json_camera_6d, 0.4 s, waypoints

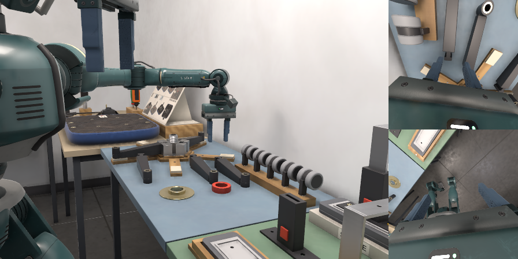R -113 -94 488, 0 98 20, -14 20 -97, 110. L 83 30 1230, -2 98 19, -97 3 -25, 47. Base. Camera 391, 1 -98 -20
{"right": {"position": [-0.113, -0.094, 0.488], "rotation": [0.991, 0.032, -0.134, -0.137, 0.196, -0.971], "gripper": 0.110}, "left": {"position": [0.083, 0.030, 1.230], "rotation": [0.252, 0.190, -0.949, -0.968, 0.033, -0.250], "gripper": 0.047}, "base": [0.000, 0.000, 0.000]}

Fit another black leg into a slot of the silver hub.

{"right": {"position": [-0.113, -0.093, 0.488], "rotation": [0.990, 0.033, -0.134, -0.138, 0.197, -0.971], "gripper": 0.110}, "left": {"position": [0.103, 0.080, 1.227], "rotation": [0.379, 0.181, -0.908, -0.925, 0.061, -0.374], "gripper": 0.047}, "base": [0.000, 0.000, 0.000]}
